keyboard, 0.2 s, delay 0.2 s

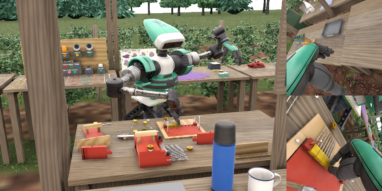R 183 628 1603, 40 92 7, -16 -1 99, 0, tips 15 38 124, 16 54 124, 6 44 75, -10 40 66, -21 39 60. L 551 352 1918, 0 100 0, -71 0 71, 96, tips 15 12 123, 21 -106 124, 4 -106 125, -13 -107 122, -28 -104 102. Base. Camera 1505, -1 28 96, 100 3 0

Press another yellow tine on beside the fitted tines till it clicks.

R> r19 w1 z8 thumb 0 -8 0 index -1 11 -1
